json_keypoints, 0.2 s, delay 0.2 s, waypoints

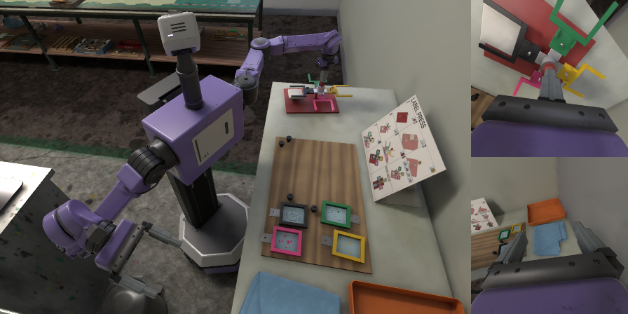R 400 -414 431, 87 34 -36, 37 -93 3, 94. L 177 751 147, 1 -1 -100, 53 85 0, 0. Base. Camera 645 -428 986, -45 45 -77, 76 65 -5
{"right": {"points": [295.7, -454.1, 474.7, 378.8, -360.9, 429.4, 421.2, -466.7, 432.9]}, "left": {"points": [176.5, 751.5, 266.5, 182.5, 759.4, 146.5, 171.9, 742.4, 146.5]}, "base": [0.0, 0.0, 0.000]}

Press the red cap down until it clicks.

{"right": {"points": [296.1, -453.7, 474.6, 379.3, -360.5, 429.3, 421.6, -466.3, 432.8]}, "left": {"points": [176.4, 751.5, 252.5, 182.5, 759.4, 132.4, 171.9, 742.4, 132.5]}}
